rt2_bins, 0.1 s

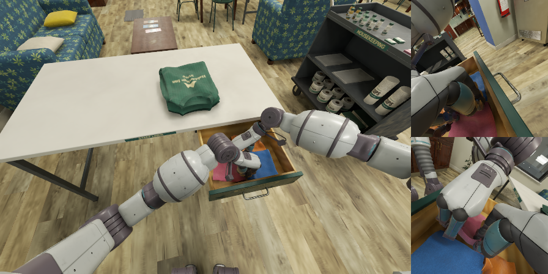R 570 -161 718, -6 1 -100, -20 98 2, 0, tips 22 41 153, 31 60 154, 6 59 154. L 479 -182 721, -5 -4 -100, -21 98 -3, 0, tips 20 -51 153, 30 -63 154, 6 -63 155. Base. Head 0 55. Camera 191 0 1425, 57 0 -82, 0 -100 0

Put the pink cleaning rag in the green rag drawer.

0 128 127 128 128 129 128 236 128 124 129 128 133 129 128 133 128 128 127 128 128 128 128 243 128 134 129 128 124 129 128 124 128 128 128 128 128 128
